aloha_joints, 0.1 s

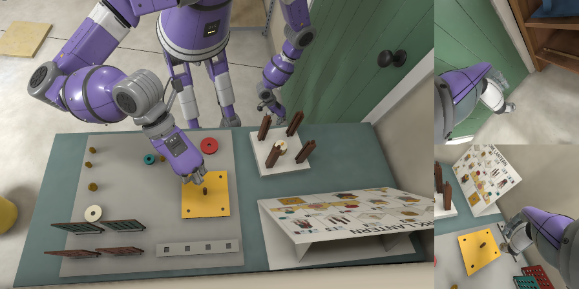R joints 52 62 -18 128 59 -81 27, 461 -249 1020, 3 0 -100, 96 29 3, 19, tips 15 30 124, 24 64 125, 6 64 125, -10 40 66. L joints 31 35 -96 61 -17 -54 158, 168 302 471, -5 -6 -100, -64 -77 8, 40, tips 15 -19 124, 21 -74 125, 4 -74 125, -12 -75 122. Torso joints 451. Base. Camera 682 -299 1572, -41 22 -89, 43 90 2
[0.541, 0.603, -1.671, 1.067, -0.305, -0.949, 2.757, 0.42, 0.015, -0.019, 0.124, 0.021, -0.074, 0.125, 0.004, -0.074, 0.125, -0.012, -0.075, 0.122, 0.915, 1.082, -0.310, 2.230, 1.035, -1.416, 0.464, 0.20, 0.015, 0.030, 0.124, 0.024, 0.064, 0.125, 0.006, 0.064, 0.125, -0.010, 0.040, 0.066, 0.451, 0.000, 0.000, 0.000]

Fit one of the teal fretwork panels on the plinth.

[0.541, 0.603, -1.671, 1.068, -0.305, -0.949, 2.756, 0.42, 0.015, -0.019, 0.124, 0.021, -0.074, 0.125, 0.004, -0.075, 0.125, -0.012, -0.075, 0.122, 0.804, 1.168, -0.228, 2.189, 0.989, -1.362, 0.551, 0.15, 0.015, 0.030, 0.125, 0.024, 0.063, 0.125, 0.006, 0.063, 0.125, -0.010, 0.040, 0.067, 0.451, 0.000, 0.000, 0.000]
